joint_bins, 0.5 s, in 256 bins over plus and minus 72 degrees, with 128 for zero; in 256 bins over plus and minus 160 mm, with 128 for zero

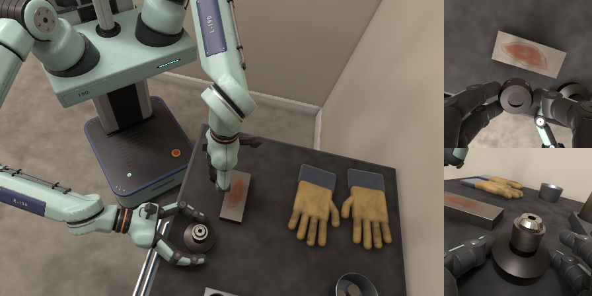R joints 52 87 72 91 129 -20 -143, 782 -83 22, 56 78 -29, 83 -54 15, 82, tips 0 -44 177, 15 68 178, -15 53 179. L joints -30 55 -19 63 -28 83 152, 695 24 118, 0 0 -100, 91 -41 0, 41, tips 0 31 176, 15 -32 178, -15 -32 178. Torso joints 528. Camera 978 -207 816, -41 34 -85, 53 85 8

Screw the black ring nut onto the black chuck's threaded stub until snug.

128 114 112 148 119 154 135 112 128 128 128 128 128 128 128 128 128 127 150 128 91 124 150 125 44 128 128 128 128 128 128 128 128 128 127
